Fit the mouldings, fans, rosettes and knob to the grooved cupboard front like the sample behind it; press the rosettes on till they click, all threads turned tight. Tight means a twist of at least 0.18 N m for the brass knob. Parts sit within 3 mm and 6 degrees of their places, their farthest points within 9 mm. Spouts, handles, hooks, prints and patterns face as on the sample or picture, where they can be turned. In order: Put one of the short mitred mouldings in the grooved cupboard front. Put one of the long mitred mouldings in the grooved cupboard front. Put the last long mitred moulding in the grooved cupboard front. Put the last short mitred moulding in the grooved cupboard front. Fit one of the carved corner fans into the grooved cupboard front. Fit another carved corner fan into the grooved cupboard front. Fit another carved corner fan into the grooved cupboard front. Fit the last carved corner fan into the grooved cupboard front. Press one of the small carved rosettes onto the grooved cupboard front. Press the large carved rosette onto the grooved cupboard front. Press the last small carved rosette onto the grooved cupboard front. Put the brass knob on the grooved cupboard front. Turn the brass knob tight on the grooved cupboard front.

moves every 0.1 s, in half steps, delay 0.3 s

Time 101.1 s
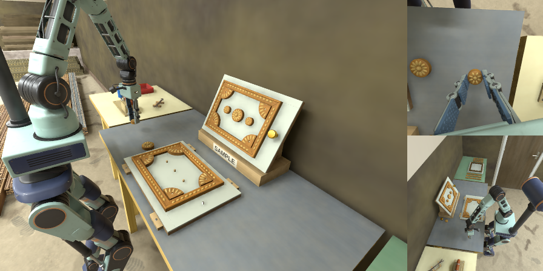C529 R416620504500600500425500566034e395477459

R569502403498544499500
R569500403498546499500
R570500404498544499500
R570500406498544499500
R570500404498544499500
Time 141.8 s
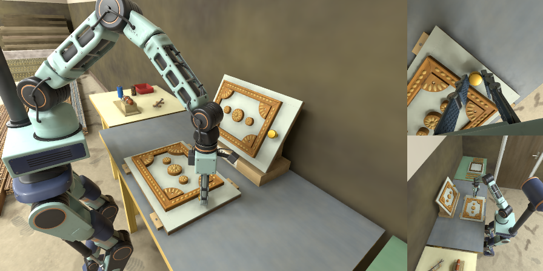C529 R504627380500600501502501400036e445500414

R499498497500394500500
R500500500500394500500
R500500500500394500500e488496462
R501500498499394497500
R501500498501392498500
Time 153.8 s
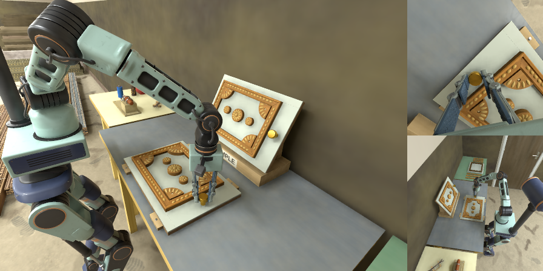C529 R504628380500600501400500498032e432509369

R502500501500540500500
R502500501500566500500
R504500502500592500500e508486526
R504500502500604500500
R504500502500600500500
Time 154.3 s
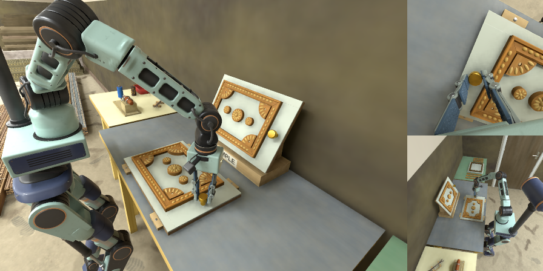C529 R504628380500600501406499535032e433506372

R504498502500576500500
R504498500500550500500
R504498500500538500500
R504498500501534498500
R504498500501534498500
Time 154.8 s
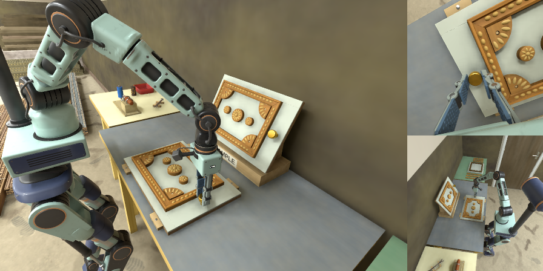C529 R504628380499600501463499593032e435503380

R504498500500540500500e503498508
R504498500500566500500
R504498500501590498500
R504498500499604497500
R504498500498608499500
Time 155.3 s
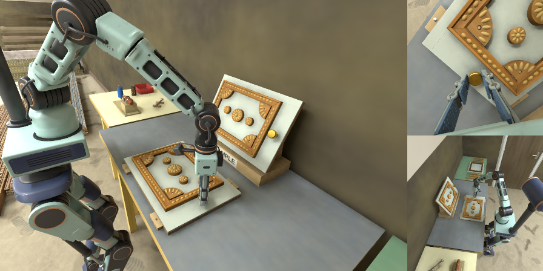C529 R504628380499600501500499600032e436502383

R504498500500608500500e510494533
R504498500500608500500
R504498500498606499500
R504498500498606499500
R503498499500606500500
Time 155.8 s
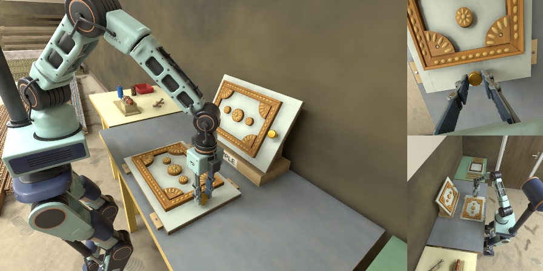C529 R504628380499600501583500555032e439499391

R503498499500608500500e510500531
R503498499499606502500
R503500499499606502500
R502500501499606502500
R502500501500608500500
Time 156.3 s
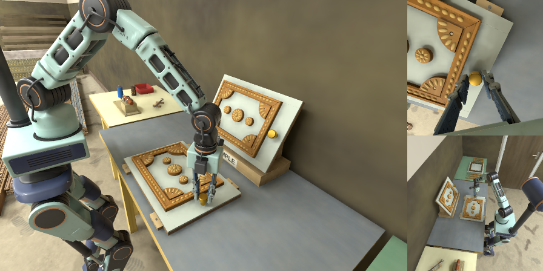C529 R504628380500600501591500459032e442499401

R502500501500608500500
R501500503502600501500e509506528
R501498503502562501500
hold
hold
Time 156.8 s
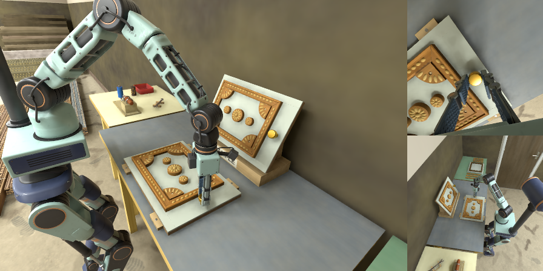C529 R504628380500600501523501403032e445500411

hold
R501498503500488500510
R501498503500470500500
R499500502502438501500
R498502499502408501500
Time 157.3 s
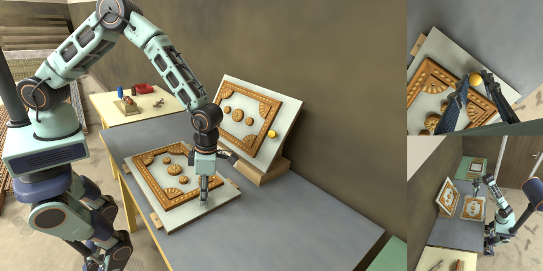C529 R504628379500600500497500400032e446501413

R498500499500396500500e487494459
R500500500500394500500
R500500500501394498500
R500500500501392498500
R499500497498394499500
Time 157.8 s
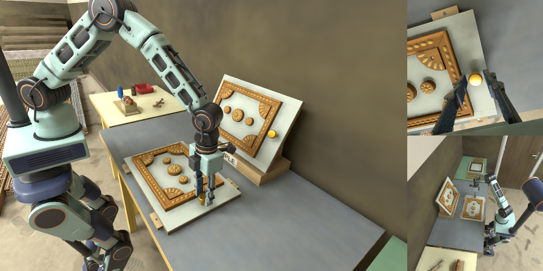C529 R504628380499600501564501423042e444499407

R498500499500394500500
R500500500500394500500e487502459
R501500498500394500500
R500500500500394500500
R500500500500394500500
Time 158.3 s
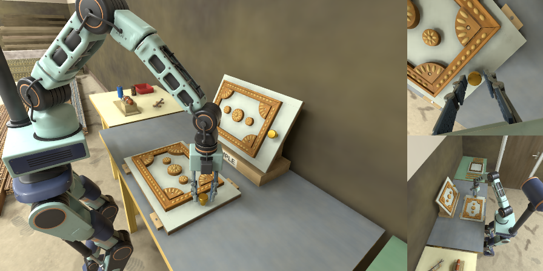C529 R504628380500600501599500514042e441499398

R500500500500394500500
R500502500500394500500
R500502500500392500500e487510459
R498500499500394500500
R499500497500394500500
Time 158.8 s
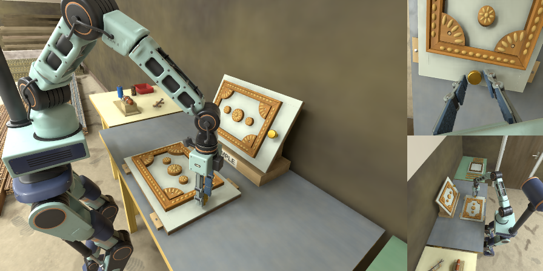C529 R504628380500600501541500591042e438500389

R500500500500392500500
R500500500500392500500
R500500500500394500500e488518462
R500502500500396500500
R501500498500396500500
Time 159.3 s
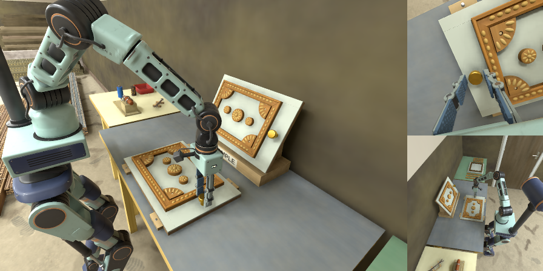C529 R504628380500600500444499583042e435503379

R499500502500394500500
R500500500500392500500e488522467
R498502499500392500500
R500500500500394500500
R499500502500394500500
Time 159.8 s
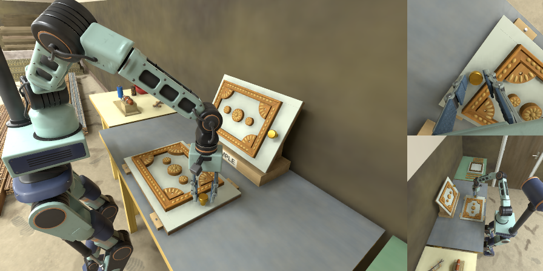C529 R504628380500600500400500498042e433508370

R500500500500402500500e491526472
R501502498500438500500
hold
hold
hold
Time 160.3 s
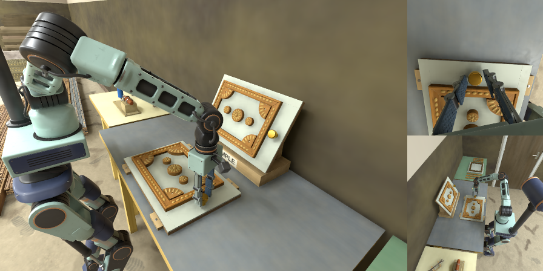C529 R504628380500600501444500417042e430514362

R500500500500512500486
R500500500500528500500
R499498502500560500500
R500498500500590500500
R500498500500604500500
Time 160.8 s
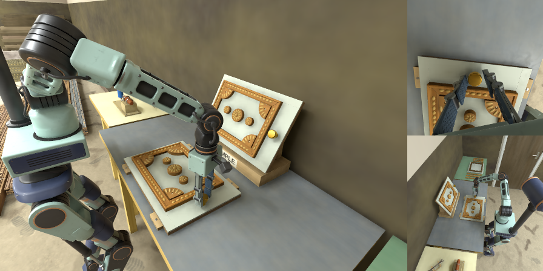C529 R504628380500600501441500419036e430515362

R500498500500602500496e507480525
R502498501500578500500
R502498501500552500500
R502498501500538500500
R502498501500534500500
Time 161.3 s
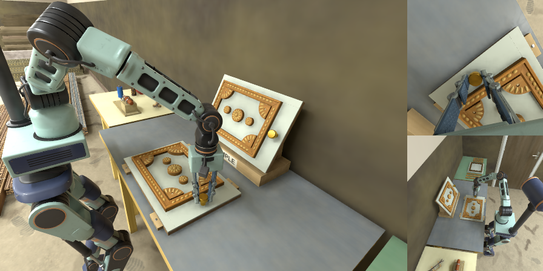C529 R504628380499600501401500488032e432510367

R502498501500536500500
R502498501500540500500
R504498502500564500500
R504498502500590500500
R504498502500604500500e508486527
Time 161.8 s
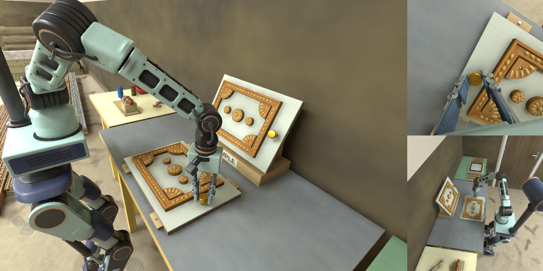C529 R504628380499600501403499526032e433507371

R504498502500606500500
R504498502501606498500
R505498502501602498500
R506498501500578500500
R506498501500550500500
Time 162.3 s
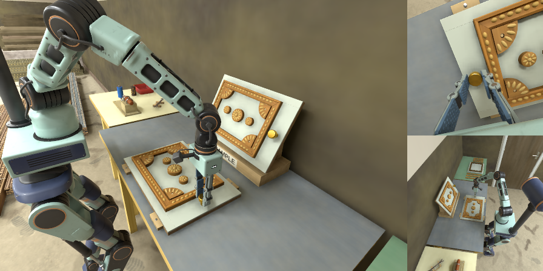C529 R504628380499600501458499591032e435504378

R506498501501538498500
R506498501501534498500
R506498501499534497500
R504498500499540497500
R505498498501564498500e505496513
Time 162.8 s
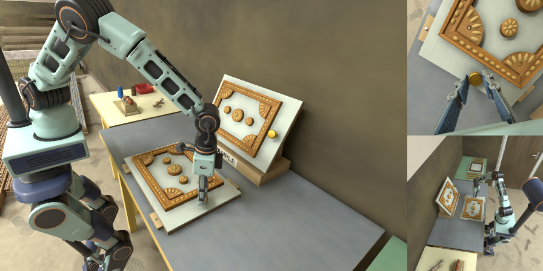C529 R503628380499600501517499599032e437501385

R505498498501592498500
R504498500500604500500
R504498500498606499500
R504498500498606499500e510494533
R505498498498608499500
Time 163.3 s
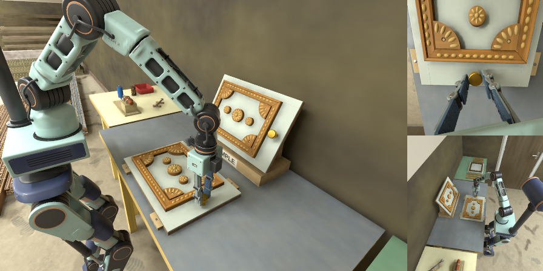C529 R504628380499600501571500571032e439500389

R503498497500606500500
R503498499500606500500
R503498499500606500500
R503498499499608502500
R502498501499606502500e512504533
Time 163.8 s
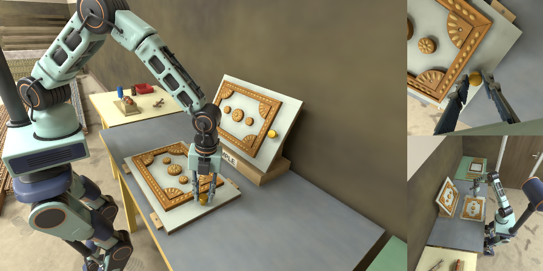C529 R504628380500600501599501487032e441499398

R502498501499606502500
R500498500500606500500
R499498502502600501500
R501498503502562501500
hold
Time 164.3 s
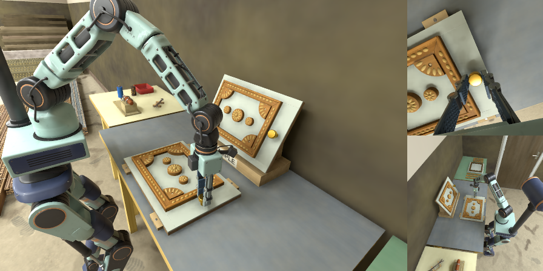C529 R504628380500600501533501406032e444500408

hold
hold
R501498503500488500510
R501498503500470500500
R499498502500438500500
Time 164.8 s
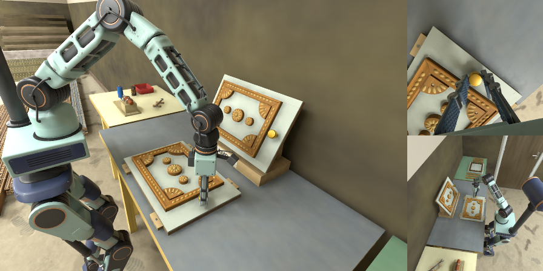C529 R504628379500600501496501400032e446501413

R496502498500408500500
R498502499500396500500e487494459
R500500500500394500500
R501498498500392500500
R500500500500392500500
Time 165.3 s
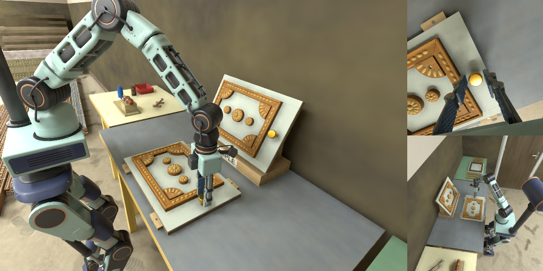C529 R504628380500600501547501412042e445500410

R500500500500394500500
R498500499500396500500e487500459
R498500499500394500500
R499500497500394500500
R500500500500396500500
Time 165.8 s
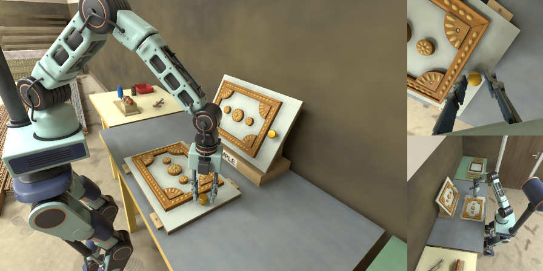C529 R504628380499600500600501494042e442499400

R500500500500392500500
R500502500500394500500
R500502500500394500500e487510459
R500500500500394500500
R501500498500394500500
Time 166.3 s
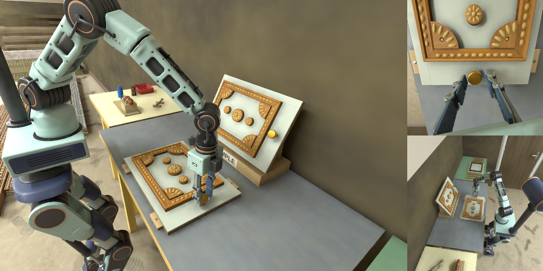C529 R504628380499600500559500581042e439500390

R500500500500394500500
R500500500500394500500
R498500499500392500500e486518461
R500502500500394500500
R500502500500394500500
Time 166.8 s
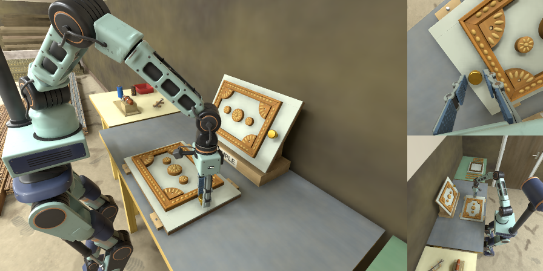C529 R504628380500600500472500596042e436503381

R500500500500394500500
R500500500500394500500
R500500500500392500500e489524465
R500500500500392500500
R500500500500392500500
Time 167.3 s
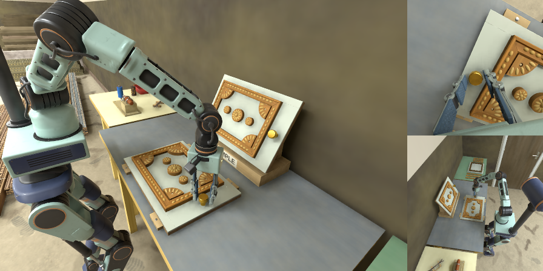C529 R504628380500600500402500518042e433507372

R500500500500394500500
R500502500500402500500e493524475
R501500498500438500500
hold
R500500500
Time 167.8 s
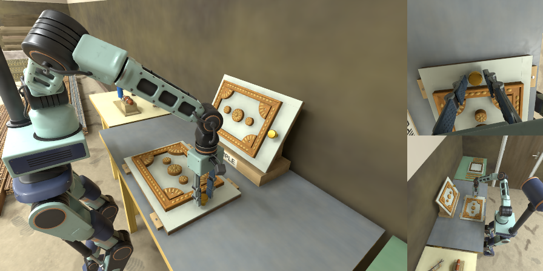C529 R504628380500600501432500426042e431513364

hold
R500500500500502500484
R500500500500512500500
R500500500500528500500
R500500500500560500500
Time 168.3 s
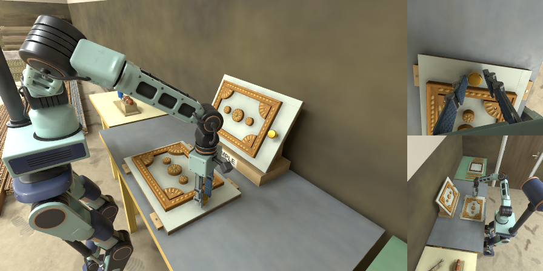C529 R504628380499600501447500415042e430515361

R500500500500590500500e506482520
R500500500500604500493
R500500500500608500504
R502500501500606500500
R502500501500606500500e509480528
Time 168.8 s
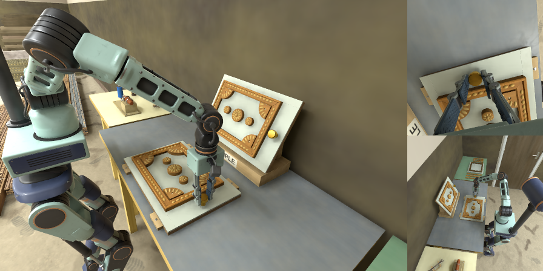C529 R504628380500600501411500454032e431512364

R502500501500606500500
R504500502500604500500
R500500500500458500500
R501500498
hold
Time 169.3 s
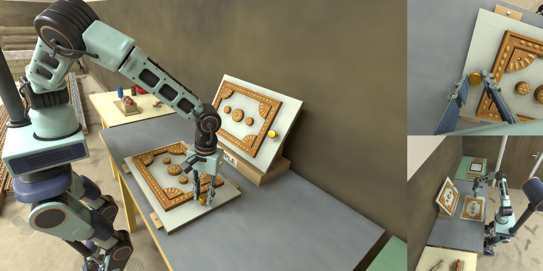C529 R504628380500600501414499550032e433506372

hold
hold
R501500498500522500500
R501500498500544500500
R501500498500554500500
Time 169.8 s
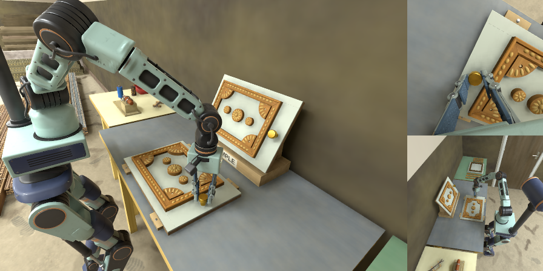C529 R504628380499600501403499525032e433507371

R501500498500552500500
R501500498500534500500e503496508
hold
hold
hold
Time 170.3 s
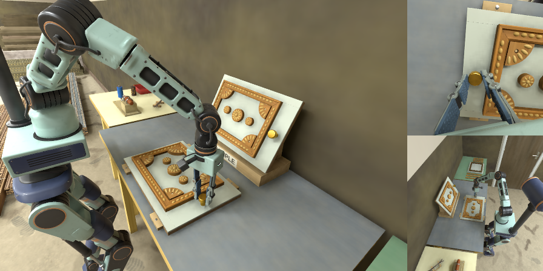C529 R504628380500600501419499559032e434505374

R501500498500504500500
hold
hold
R501500498498502499528
hold
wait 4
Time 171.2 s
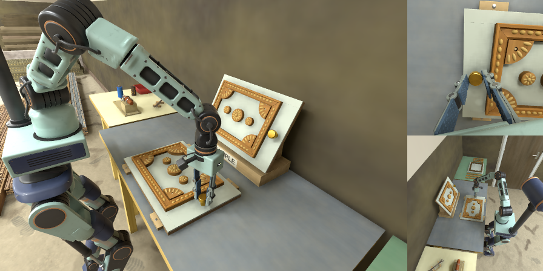C529 R504628379500600501421499561039e434505375

R499486502
R499462502
R492432503
R477406507e452448510
R454398515
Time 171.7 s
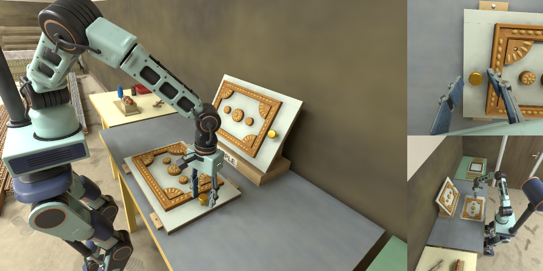C529 R504627380500600501421500562060e434504375

R429408521
R414422528501500503500
R404432530
R414448526
R437464520
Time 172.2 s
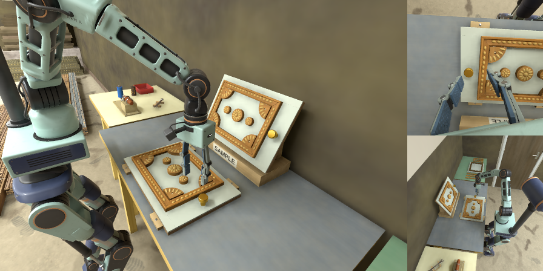C529 R495604383501600500421500562060e419488380

R464480513
R487494505
R497500501
hold
hold
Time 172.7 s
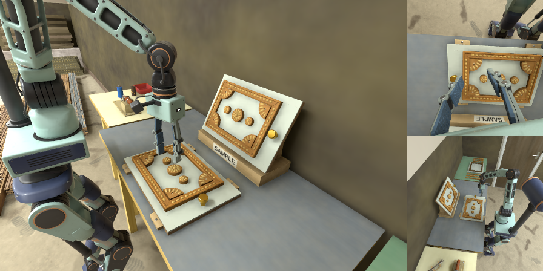C529 R476591388501600500421500562060e401475391

hold
hold
hold
hold
hold
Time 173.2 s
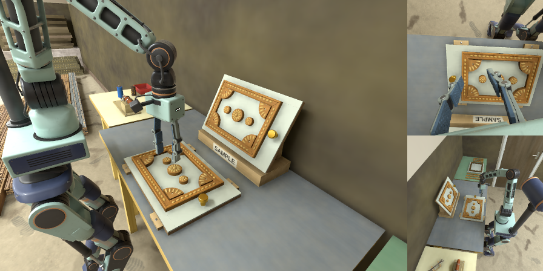C529 R475591389500600501421499562060e401475391

hold
hold
hold
hold
hold
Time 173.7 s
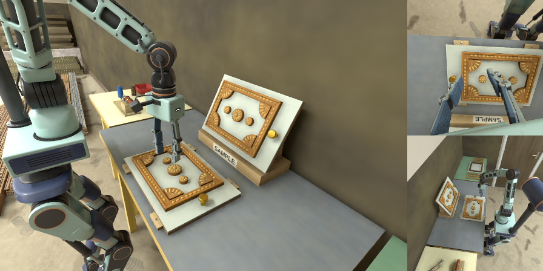C529 R475591389500600501421499562060e401475391

done
